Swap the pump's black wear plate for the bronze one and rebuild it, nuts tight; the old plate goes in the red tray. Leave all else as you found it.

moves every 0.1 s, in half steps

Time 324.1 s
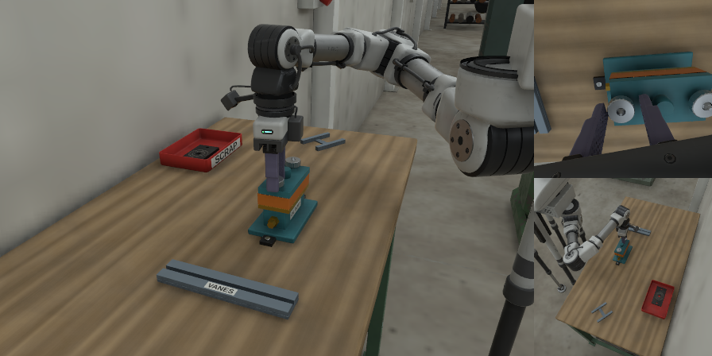C526 R500585421500600500515500599039e561541487

hold
hold
R500500500500500500461
hold
hold
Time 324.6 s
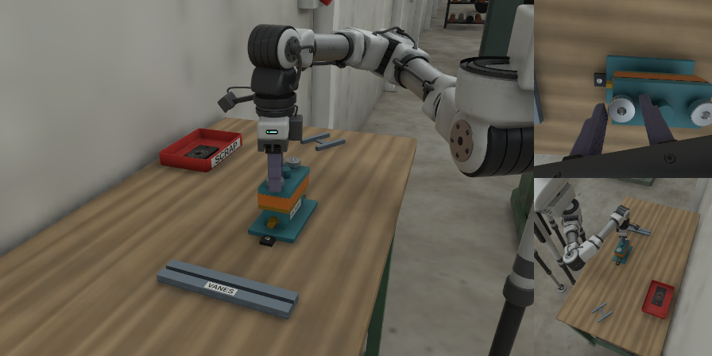C526 R500585421500600500508500600039e561541487

hold
hold
hold
R499500502500526500500
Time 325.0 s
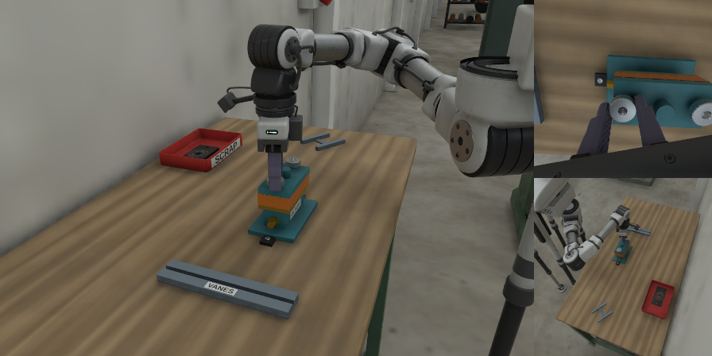C526 R500585420500600500508500600029e561541487

R499500502500570500500
R499500502500606500500
R498500504500618500500
R500500504500620500500
